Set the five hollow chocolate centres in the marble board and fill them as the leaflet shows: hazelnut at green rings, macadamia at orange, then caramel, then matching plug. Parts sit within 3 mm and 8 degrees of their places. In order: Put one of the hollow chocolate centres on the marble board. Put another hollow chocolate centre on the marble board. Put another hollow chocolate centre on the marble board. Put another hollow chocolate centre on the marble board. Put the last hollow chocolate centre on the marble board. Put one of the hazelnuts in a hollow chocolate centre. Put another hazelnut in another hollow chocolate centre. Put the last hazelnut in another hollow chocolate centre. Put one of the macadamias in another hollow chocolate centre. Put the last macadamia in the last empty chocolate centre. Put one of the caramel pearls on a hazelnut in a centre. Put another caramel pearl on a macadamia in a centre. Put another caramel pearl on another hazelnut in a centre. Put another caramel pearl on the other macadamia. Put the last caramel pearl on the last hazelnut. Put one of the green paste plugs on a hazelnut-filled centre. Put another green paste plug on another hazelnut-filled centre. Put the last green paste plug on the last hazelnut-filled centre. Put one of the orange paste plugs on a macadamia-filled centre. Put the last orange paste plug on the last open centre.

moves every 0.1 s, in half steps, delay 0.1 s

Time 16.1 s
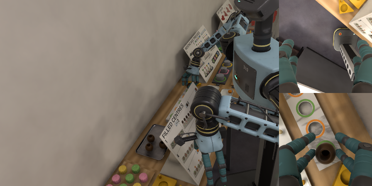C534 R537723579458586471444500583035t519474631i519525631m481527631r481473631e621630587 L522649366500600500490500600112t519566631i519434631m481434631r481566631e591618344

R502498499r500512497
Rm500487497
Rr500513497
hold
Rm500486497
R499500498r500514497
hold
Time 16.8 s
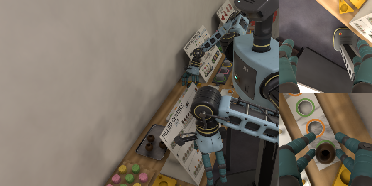C534 R537723579458586471444500583035t519474631i519525631m481527631r481473631e620630587 L522649366500600500490500600112t519566631i519434631m481434631r481566631e591618344

Rr500514496
R502498499m500485497
Rr500515496
hold
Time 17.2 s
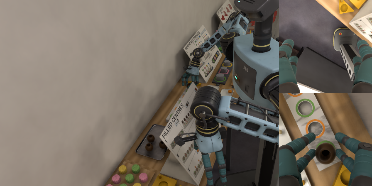C534 R536723579458586471444500583035t519474631i519525631m481527631r481473631e620630588 L522649366500600500490500600112t519566631i519434631m481434631r481566631e591618344

Rm500484496
R502506499
R501516497501500497500r500515496
R499526498m500483496
R499530498
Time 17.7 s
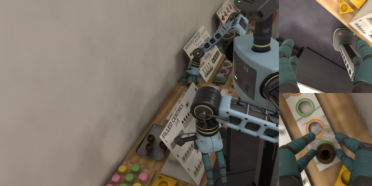C534 R536725579459586471443500583035t519474631i519525631m481527632r481473631e619630588 L522649366500600500490500600112t519566631i519434631m481434631r481566631e591618344

R500528500r500516496
R502524499m500483495
R502516499m500482495
hold
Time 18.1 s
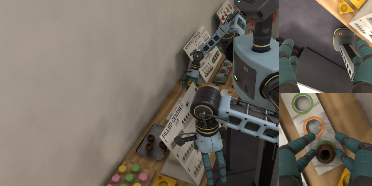C534 R536729579459587472444500583035t519474631i519525631m481527632r481473631e616632590 L522649366500600500490500600112t519566631i519434631m481434631r481566631e591618344

Rr500517496
hold
hold
Rt500493500i500508500m500489496r500509497
Rm500490496r500508497
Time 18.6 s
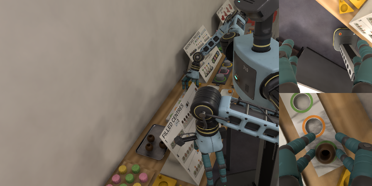C534 R536730579459587472444500583037t519473631i519526631m481527631r481473631e616632590 L522649366500600500490500600112t519566631i519434631m481434631r481566631e591618344

Rt500494500m500491496r500507497
Rm500493497r500507498
Rm500494498r500506498
Rm500495499
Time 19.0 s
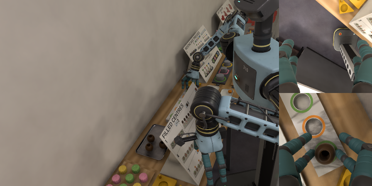C534 R536730579459587472444500583049t519468631i519533631m481527630r481472630e616632590 L522649366500600500490500600112t519566631i519434631m481434631r481566631e591618344

Rm500496499r500505499
Rm500497500r500504499
Rm500498500r500503500
Rm500499500r500502500
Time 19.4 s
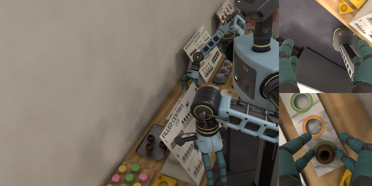C534 R536730579459587472444500583049t519467631i519533631m481528630r481472630e616632590 L522649366500600500490500600112t519566631i519434631m481434631r481566631e591618344

Rm500499500r500501500
Rm500501500
Rr500499500
Rm500502500
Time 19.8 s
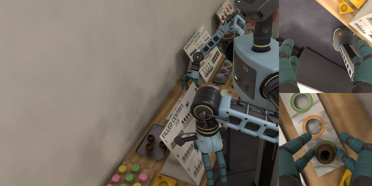C534 R536730579459587472444500583049t519467631i519533631m481529630r481471630e616632590 L522649366500600500490500600112t519566631i519434631m481434631r481566631e591618344

Rm500502501r500498501
Rm500503501r500497501
hold
Rm500502500r500498500
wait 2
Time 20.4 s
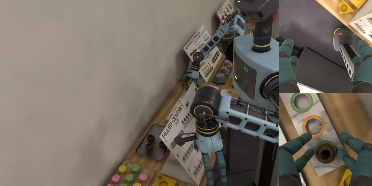C534 R536730579459587472444500583049t519467631i519533631m481533631r481467631e616632590 L522649366500600500490500600112t519566631i519434631m481434631r481566631e591618344

Rr500499500
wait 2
R502484499
R498466494
R489452472500498500500
R475450445500494500500e494480500
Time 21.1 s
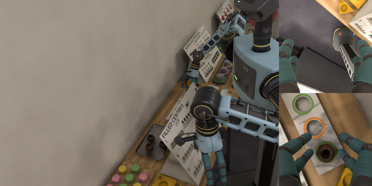C534 R536726577459587472443500582049t519467631i519533631m481533631r481467631e617629589 L522649366500600500490500600112t519566631i519434631m481434631r481566631e591618344

R461460416500490500500e468486511
R452474396500486500500e448496520
R447486385500484500500e429506526
R447492381498482501500e422520526
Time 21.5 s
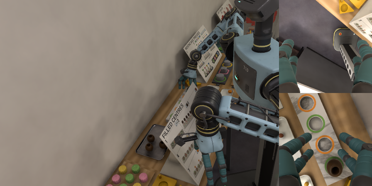C534 R528721562461587470438500578049t519467631i519533631m481533631r481467631e610628592 L522649366500600500490500600112t519566631i519434631m481434631r481566631e591618344

R447496381498480501500
R447496381499480503500
R447498381499480503500
R447498379501478502500
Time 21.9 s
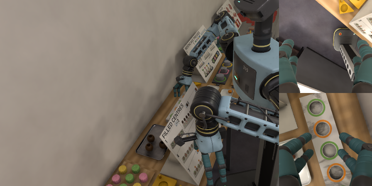C534 R519721543465587465430500571049t519467631i519533631m481533631r481467631e595633596 L522649366500600500490500600112t519566631i519434631m481434631r481566631e591618344

R447498379500478500500
R447498381500476500500
R447498381498478501500
R448498382499478503500
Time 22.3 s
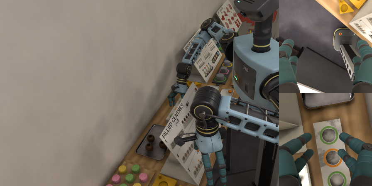C534 R510721523470587461421500561049t519467631i519533631m481533631r481467631e574641594 L522649366500600500490500600112t519566631i519434631m481434631r481566631e591619344

R448498382499478503500
R447496381499478503500e380532443
R447498381498480501500
R446498383500482500500
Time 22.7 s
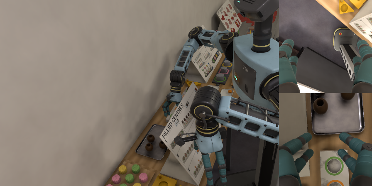C534 R501721503475587457414500551049t519467631i519533631m481533631r481467631e554647586 L522649366500600500490500600112t519566631i519434631m481434631r481566631e591619344

R449500386500486500500
R451500392501488502500
R459504408499490503500
R468508431
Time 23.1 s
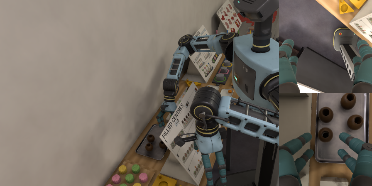C534 R492721484479587456410500544049t519467631i519533631m481533631r481467631e539651573 L522649366500600500490500600112t519566631i519434631m481434631r481566631e591619344

R482510458
R491506480
hold
hold
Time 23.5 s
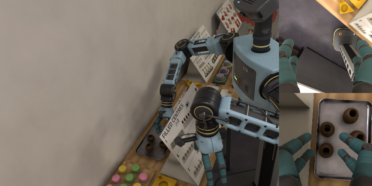C534 R489722479479587455410500543049t519467631i519533631m481533631r481467631e535652568 L522649366500600500490500600112t519566631i519434631m481434631r481566631e591619344

hold
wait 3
R501500504
R502500506
hold
